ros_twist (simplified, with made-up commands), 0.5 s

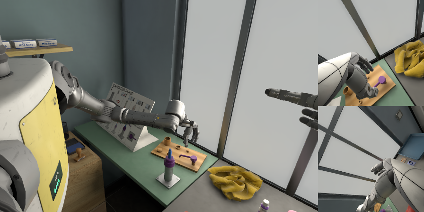R 607 -79 1451, -3 100 -9, 91 -1 -41, 104, tips 9 -10 133, 25 112 135, 7 113 135, -11 113 131. L 634 403 1016, 5 -10 -99, -82 -57 1, 51, tips 13 -17 134, 25 -84 135, 6 -84 135, -11 -44 71. Base. Camera 238 -372 1598, 25 88 -41, 97 -26 4

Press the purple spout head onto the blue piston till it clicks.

right_twist: {linear: {x: 0.000, y: -0.001, z: 0.000}, angular: {x: 0.00, y: 0.00, z: 0.00}}
right_gripper: {position: 0.104}
right_thumb: {thumb_x: 0.000, thumb_y: 0.000, thumb_z: 0.000}
right_index: {index_x: 0.000, index_y: 0.000, index_z: 0.000}
right_middle: {middle_x: 0.000, middle_y: 0.000, middle_z: 0.000}
right_ring: {ring_x: 0.000, ring_y: 0.000, ring_z: 0.000}
left_twist: {linear: {x: 0.047, y: 0.016, z: -0.104}, angular: {x: -0.02, y: -0.03, z: 0.26}}
left_gripper: {position: 0.051}
left_thumb: {thumb_x: 0.000, thumb_y: 0.000, thumb_z: 0.000}
left_index: {index_x: 0.000, index_y: 0.000, index_z: 0.000}
left_middle: {middle_x: 0.000, middle_y: 0.000, middle_z: 0.000}
left_ring: {ring_x: 0.000, ring_y: 0.000, ring_z: 0.000}
cmd_vel: {linear: {x: 0.000, y: 0.000}, angular: {z: 0.000}}
